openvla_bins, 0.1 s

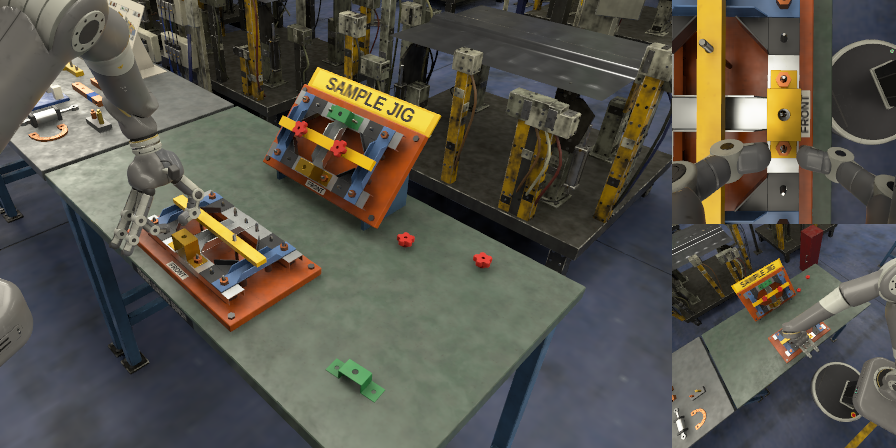R -352 7 1164, 20 90 39, -74 40 -54, 22, tips 0 -24 158, 30 119 162, 0 22 160, -30 123 159. Base. Camera 812, 1 -80 -60

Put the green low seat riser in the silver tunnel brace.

140 128 118 129 145 143 37 128 128 128 128 129 127 128 128 128 128 128 128 128 128 128
